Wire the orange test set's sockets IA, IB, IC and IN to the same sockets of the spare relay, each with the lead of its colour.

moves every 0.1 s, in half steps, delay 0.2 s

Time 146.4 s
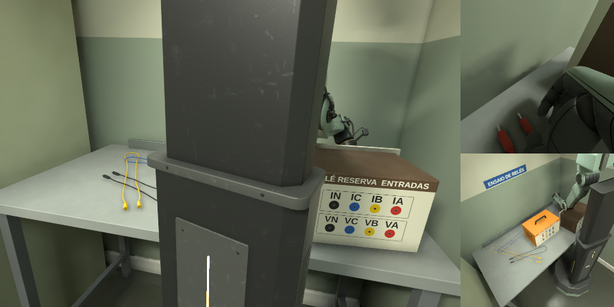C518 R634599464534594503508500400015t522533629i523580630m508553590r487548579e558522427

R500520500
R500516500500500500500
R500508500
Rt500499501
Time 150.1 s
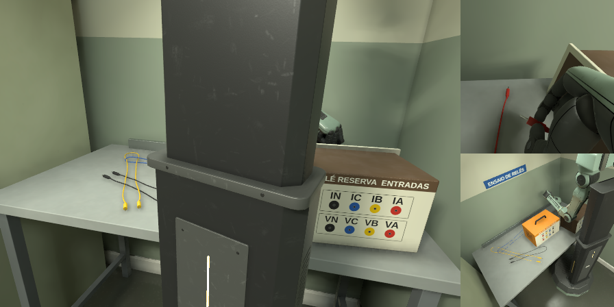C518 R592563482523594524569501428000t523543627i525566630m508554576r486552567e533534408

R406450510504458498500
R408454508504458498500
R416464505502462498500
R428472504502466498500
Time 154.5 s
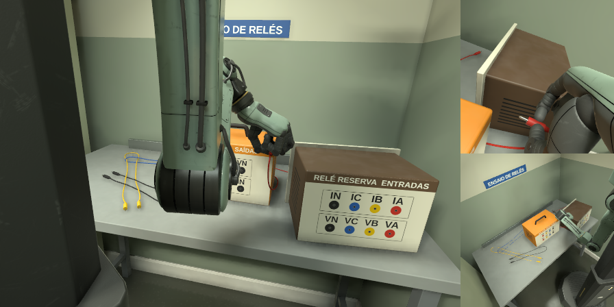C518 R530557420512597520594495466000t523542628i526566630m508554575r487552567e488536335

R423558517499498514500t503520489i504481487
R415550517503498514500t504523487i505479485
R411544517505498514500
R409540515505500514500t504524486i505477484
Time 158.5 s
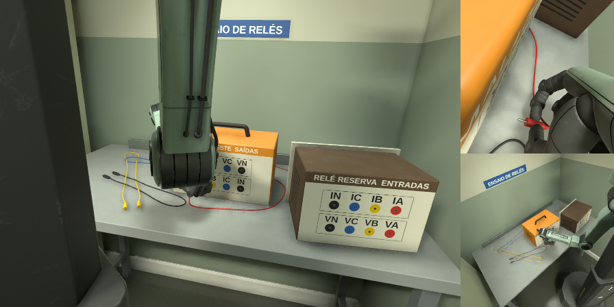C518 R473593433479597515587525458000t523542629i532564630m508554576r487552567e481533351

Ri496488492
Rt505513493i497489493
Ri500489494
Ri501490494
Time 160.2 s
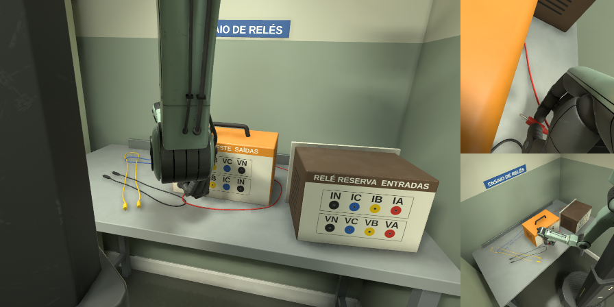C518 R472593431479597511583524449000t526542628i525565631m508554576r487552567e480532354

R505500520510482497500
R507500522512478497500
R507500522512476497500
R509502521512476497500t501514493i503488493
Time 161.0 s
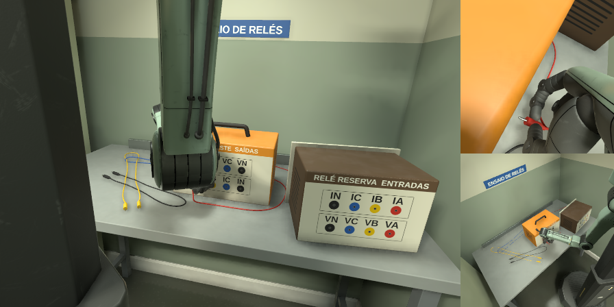C518 R475593440478596519593527477000t525542629i533564631m508554576r487552567e481534350

R505500514
R503500512t503514493i500487492m500500499r500501499
R501500510t502512494i502490494
R502500508i501489493
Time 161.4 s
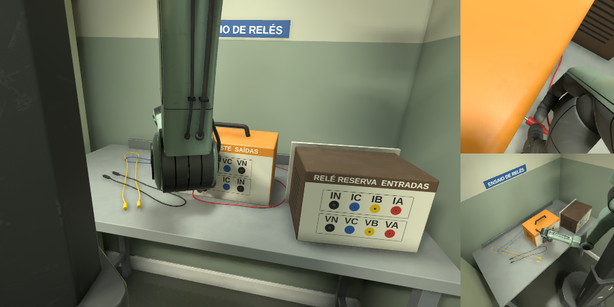C518 R476593443478595522595526485000t525542629i525565631m508554576r487552567e482534349

R501496510t502514493i498484489r500500501
Rt503516491i501483488m500500501
R498498504t503519489i502481486r500499501
Rt504521487i503479485
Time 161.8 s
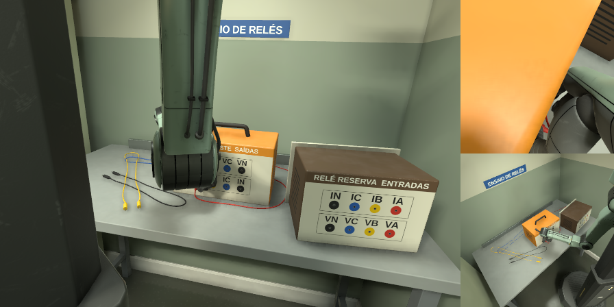C518 R476593444478595522595526485000t524543629i527566632m508554575r486552567e482534350

Rt504524486i504478484
Rt504525485i505477483
hold
R502502508
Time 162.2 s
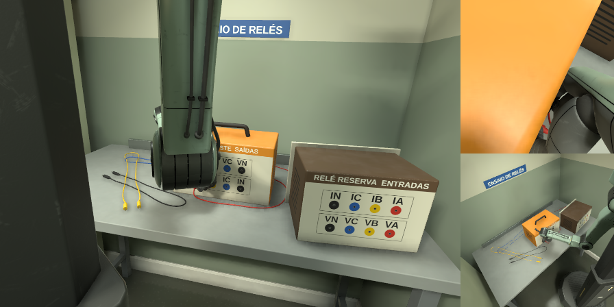C518 R476593445478595522595526485000t524543629i525566631m508554576r486552567e482534350

R505502514
R505500518
R505500518
R505500520
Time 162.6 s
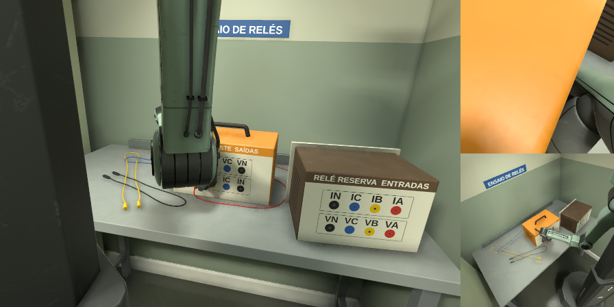C518 R476593446478595522595526485000t524543629i525566631m508554576r486552567e482533351

R505500524
R505500522
Rt503524485
hold
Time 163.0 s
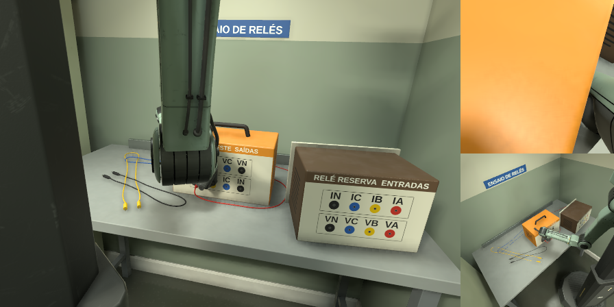C518 R477593448478595521595526485000t523543629i525566631m508554576r486552567e481533353

hold
R505500520
R507500522
R507500522
hold
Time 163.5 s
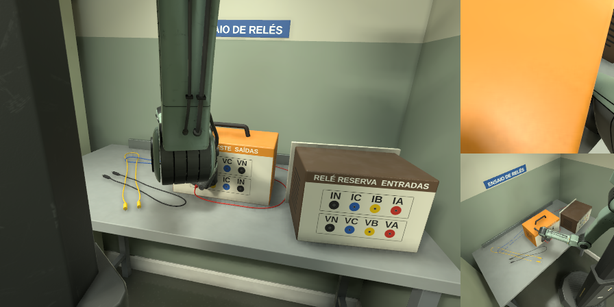C518 R477593448478595522595526485000t521543629i525566631m508554576r486552567e481533353

hold
R502500506t504519489i504482488
R500498494t501507497i501493497
R501492488t500499500i500500499
R503482482i500501500
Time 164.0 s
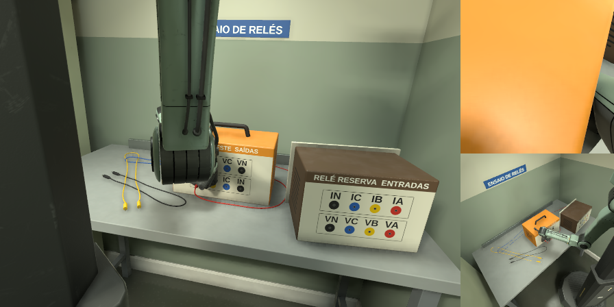C518 R477593448478595522595526485000t521543629i525566631m508554576r486552567e481533353

R504472472t499499499
R504466464i500502500
R497472454t500496500i499506500m500499505r500498505
R493478448t501494500i499509499m500498509r500497508
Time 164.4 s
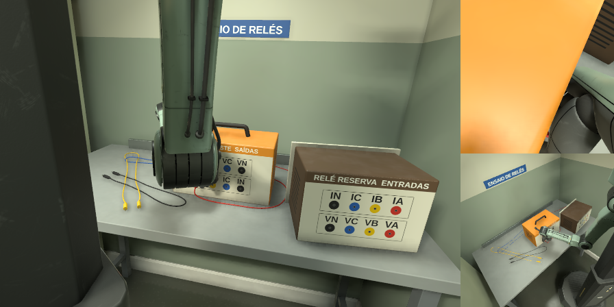C518 R477589445478595522595526485000t521541629i525567631m508554576r486552567e482534350

R493486454t501495500m500498509r500497508
R494492466t501498500m500500507r500499507
R497496480t501501500i500501500m500500505r500500505
hold
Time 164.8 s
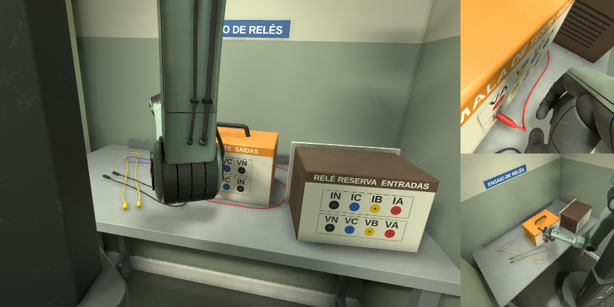C518 R476584434478595522595526485008t521536628i524575630m508552585r487548575e484535340

Rm500500502
hold
R502498502t500497500i500502500
R516482501502504498500t500496500i499504500
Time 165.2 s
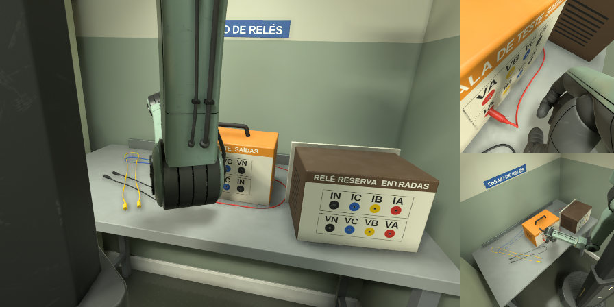C518 R476584432478595522595526485008t522537628i524576630m508552589r487549579e484535339

R534464502506510496500
R552446503512516493500
R566432504515520489500
R572428502515522489500
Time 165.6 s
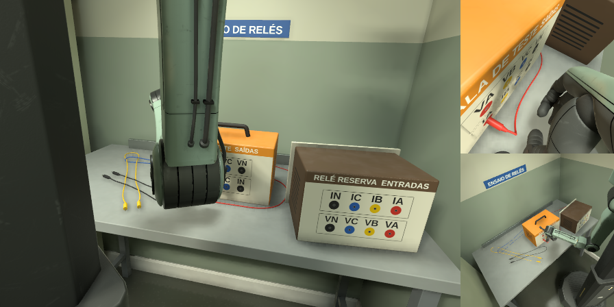C518 R480580432480595524595525482013t522534628i523579630m508552589r487549579e485535339

R574430502517522489500
R574432502519522487500
R574432500519522487500
R574434504519522487500
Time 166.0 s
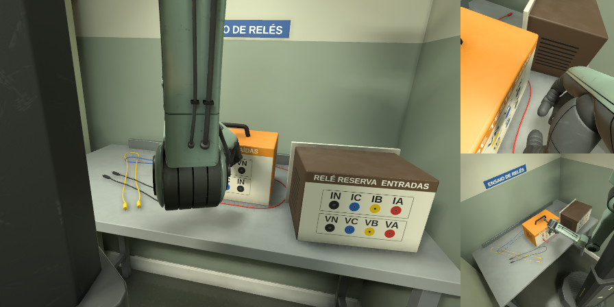C518 R496564434492592538593521470013t522533628i523580630m508552589r487549579e486536338

R577436511517524487500
R577440521515526487500
R578442527515528489500
R580444529515526489500
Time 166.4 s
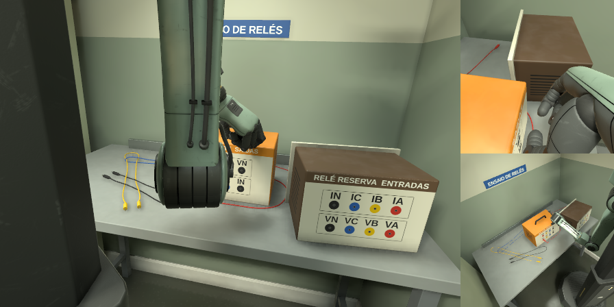C518 R513549435507586551589518457014t522533628i523580630m508552589r487549579e487535339

R578446529515526487500
R570452528513522489500
R558460525511518491500
R543470517510514491500
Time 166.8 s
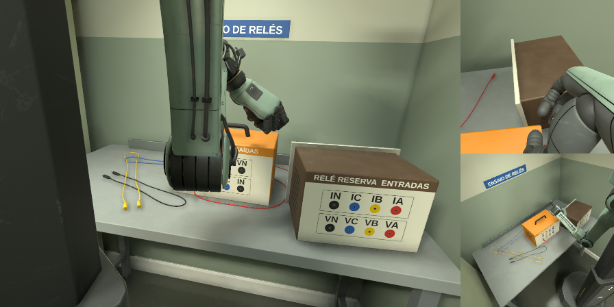C518 R531536441524578557580517443014t522533628i523580630m508552589r487549579e488534350

R529480512506510494500
R514490505
R504496500502502498500
hold
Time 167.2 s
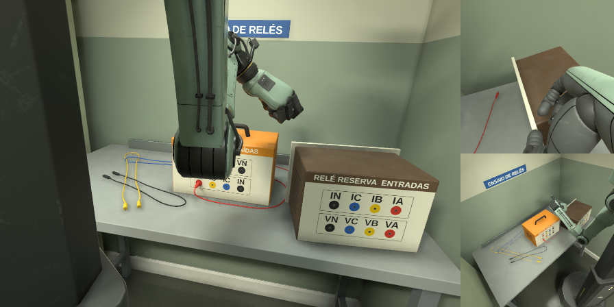C518 R542529445535573559574517435014t522533628i523580630m508552589r487549579e490532358

R500500500
hold
B505500502
B514500505
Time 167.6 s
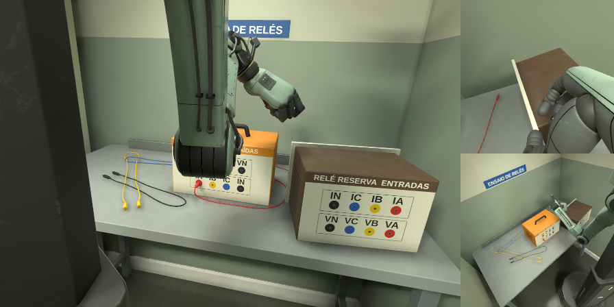C518 R542529445536572559574517435014t522533628i523580630m508552589r487549579e490532358

B524500510
B533500514
B542501517
B549501519
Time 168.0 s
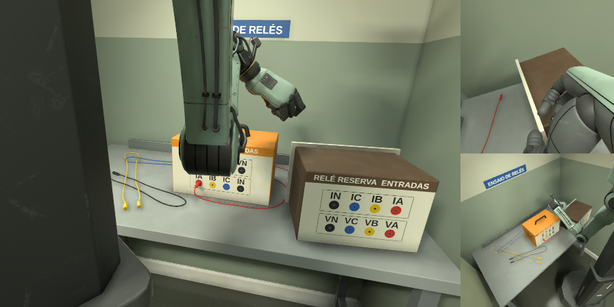C518 R545528451535572560575517436014t522533628i523580630m508552589r487549579e496532365

B553501520
B556501521
B559501522
B559501522
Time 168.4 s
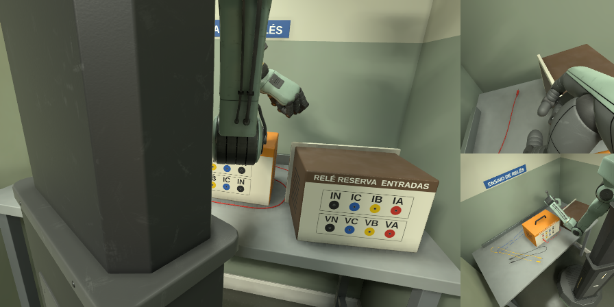C518 R551529469532572561578517440014t522533628i523580630m508552589r487549579e506532377

B557501522
R498500500 B554501520
B549501518
B543501516
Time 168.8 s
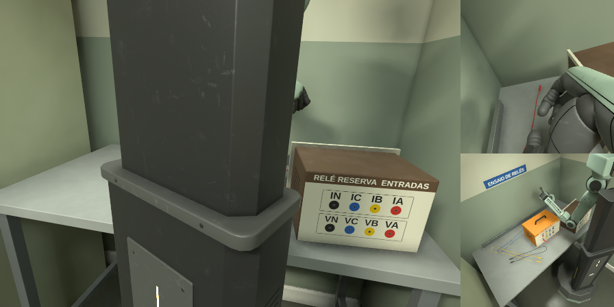C518 R559529492527572563582517445014t522533628i523580630m508552589r487549579e519532398

B535501513
B526500509
B516500505
hold
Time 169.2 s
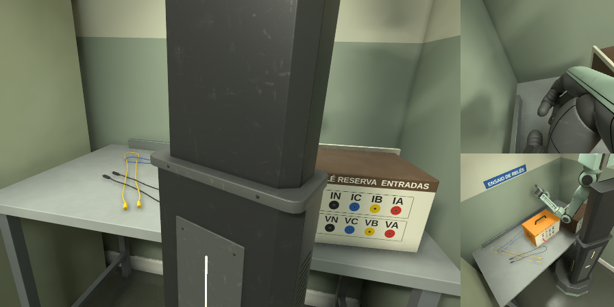C518 R563529510524572565585517450014t522533628i523580630m508552589r487549579e529532414

hold
hold
hold
hold
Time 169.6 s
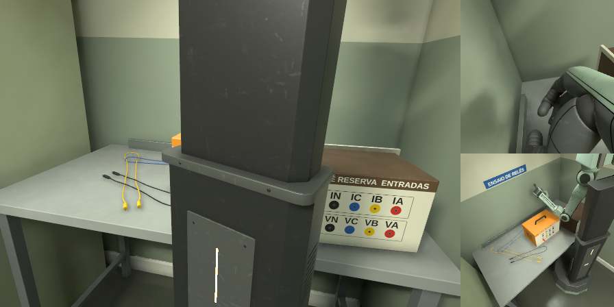C518 R564529514523572565585517451014t522533628i523580630m508552589r487549579e531532417

R504502504
hold
hold
hold
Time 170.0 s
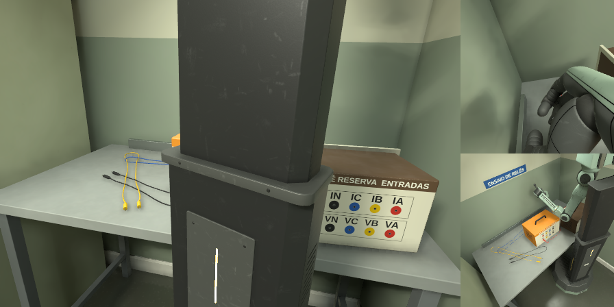C518 R564529514523572565585517451014t522533628i523580630m508552589r487549579e531532417

hold
R518516495498506502500t500499500
R535532488494514502500
R553544479490520505500
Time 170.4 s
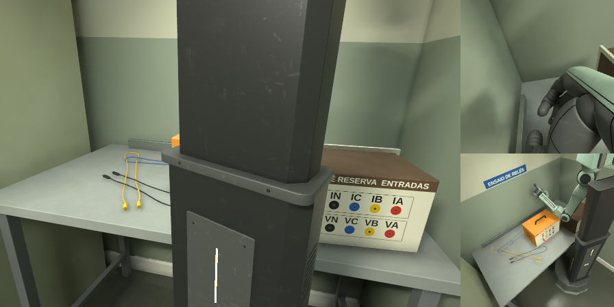C518 R564529513524572565585517451014t522533628i523580630m508552589r487549579e531532417

R565554474488526505500
R570560472488528505500
R571560474488528505500
R570560472488528505500
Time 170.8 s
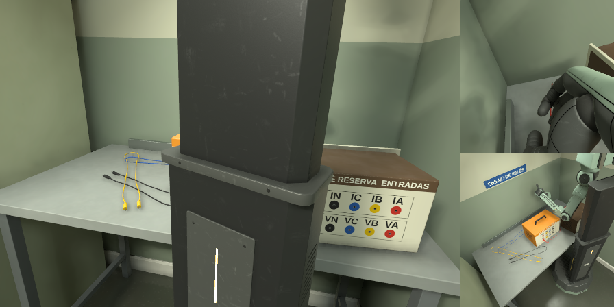C518 R575538509530577556577516438014t522533628i523580630m508552589r487549579e533532417

R570558472488528507500
R570558470488528507500
R570558470488528505500
R570558470488526505500
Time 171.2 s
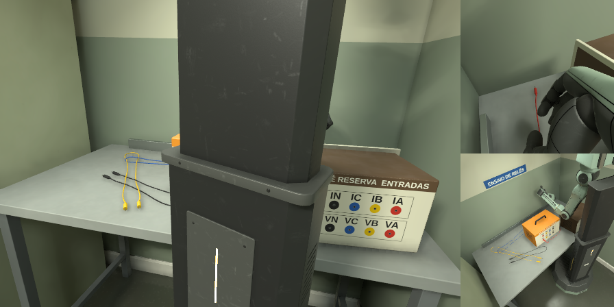C518 R591552502537583542561513422014t522533628i523580630m508552589r487549579e538531419

R568558468490526505500
R568558466490528507500
R570556466490526507500
R568558464490524507500
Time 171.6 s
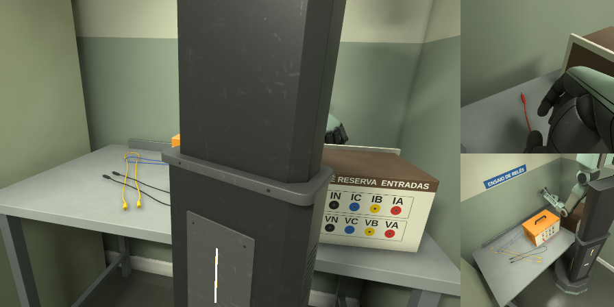C518 R607566494541587527543508410014t522533628i523580630m508552589r487549579e544529423

R566558460490526505500
R563558456492524504500
R557558452494520502500
R545552451496516500500
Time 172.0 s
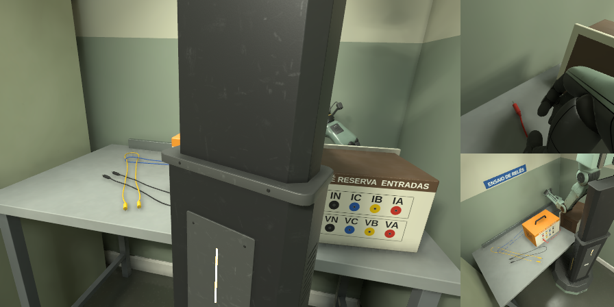C518 R622579485540591512524503403014t522533628i523580630m508552589r487549579e552525429

R534544458500510498500
R522536467500506498500
R515526475500504498500
R507512488
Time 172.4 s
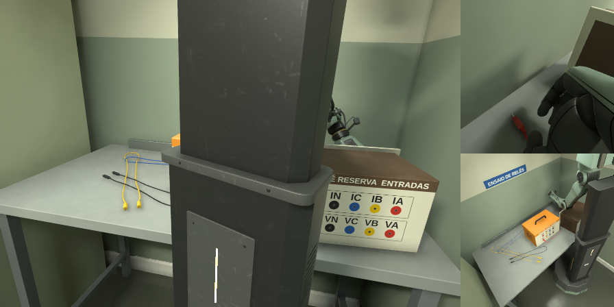C518 R633591475541591505511500401014t522533628i523580630m508552589r487549579e559523430

hold
hold
hold
hold
R512510501
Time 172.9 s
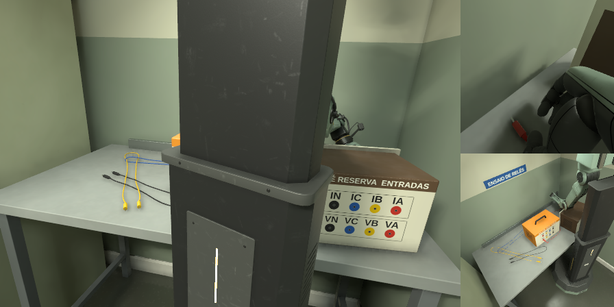C518 R635594471542591504510500400014t522533628i523580630m508552589r487549579e560524429

R526522502
R530528504
R528528504500500498500
R516528501
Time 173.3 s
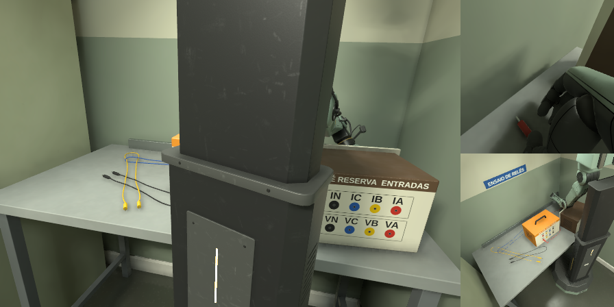C518 R639598472542591504510500400014t522533628i523580630m508552589r487549579e562522431

R504524500
R500520500
R498516500
R500508500
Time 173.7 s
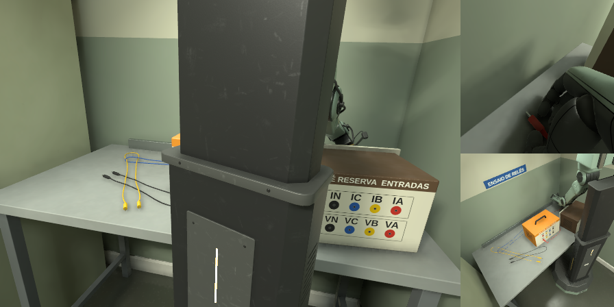C518 R642603472543590504510499400014t522533628i523580630m508552589r487549579e566518436

hold
Rt500499501
hold
Rt500501501i500499500
Rt500504501i501496501
hold
Ri500495501
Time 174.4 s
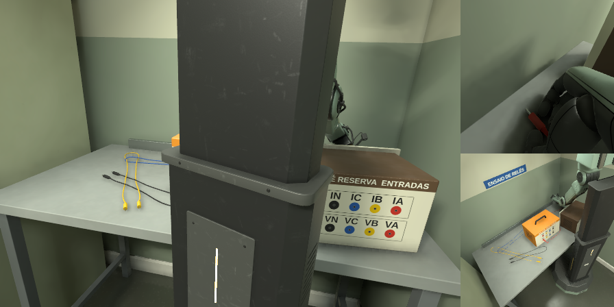C518 R641604472543590504510500400014t523533628i523580630m508552589r487549579e567518436

Rt499502500i500495500
Rt499502500i500495500
Rt499502500i501495500
Rt499503500i500495500
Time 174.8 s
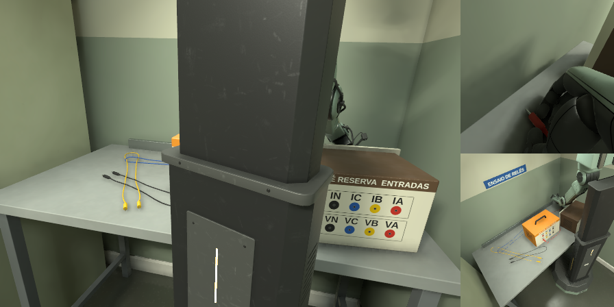C518 R642604472543590504510500400007t523537628i524574631m508552589r487549579e567518436

Ri500495500
Rt499498500i500499500
Rt500507497i501493496m500500499r500500499
Rt501517492i503485490m500500496r500500496
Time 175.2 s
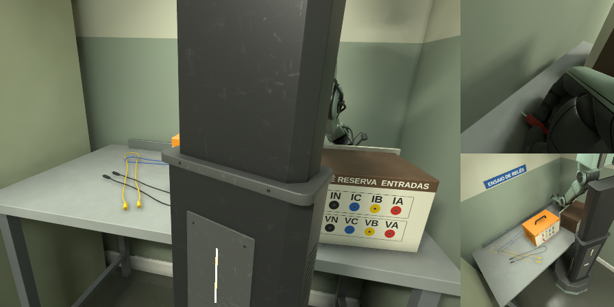C518 R642604472543590504510500400002t523539628i524569631m508552589r487549579e567517437

Rt503524488i505480486
R498494498t503521489m500500496r500500496
R498484498t503523488i503478486m500500496r500500497
R500472500t504521489i504480487m500500496r500500497
